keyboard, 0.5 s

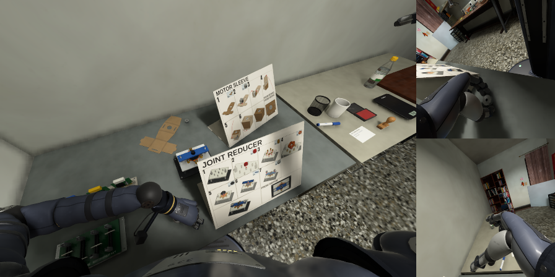R 441 69 372, -1 40 92, 94 -31 14, 96, tips 15 -12 123, 21 106 124, 4 106 125, -13 107 122, -28 104 102. L -73 637 101, 0 100 0, -97 0 24, 32, tips 15 -23 124, 23 -70 125, 6 -70 125, -10 -40 66, -21 -39 60. Base. Camera 654, 0 79 62, 100 0 0

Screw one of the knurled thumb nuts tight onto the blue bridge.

L> f1 w1 x16 thumb 0 -7 0 index 0 8 0 middle 0 8 0
